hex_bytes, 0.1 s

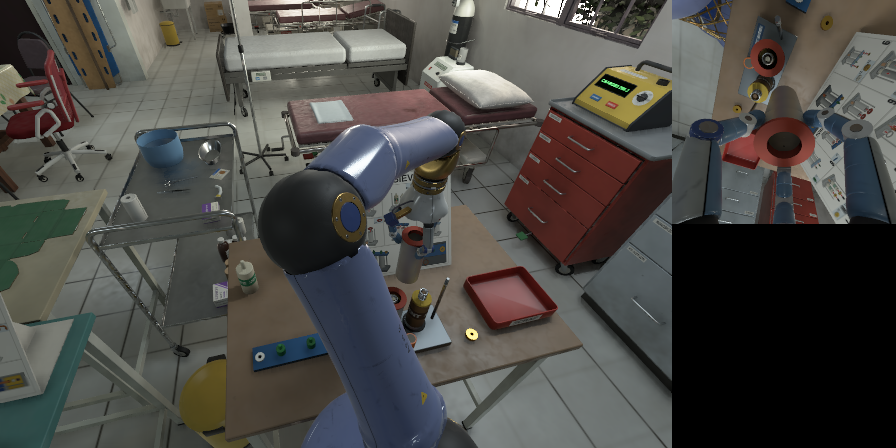R 170 491 460, 0 100 -1, -12 1 99, 48, tips 0 -32 146, 28 16 145, -27 16 145. Base. Camera 760, 0 69 73, 100 0 0

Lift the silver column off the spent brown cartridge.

8988828CC800800800C38800800800800800800800800800800800800
